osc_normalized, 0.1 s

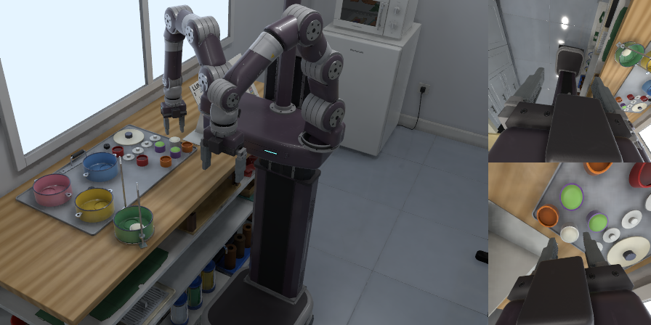R -81 -491 89, 1 0 -100, 79 -61 0, 52. L 408 57 388, 0 0 -100, 0 -100 0, 94. Base. Camera 1352 652 1174, -72 -41 -56, -51 86 4

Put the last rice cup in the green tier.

[-0.006, -0.006, -0.001, 0.000, 0.000, 0.000, -0.10, 0.000, 0.000, 0.000, 0.000, 0.000, 0.000, -1.00, 0.000, 0.000, 0.000]
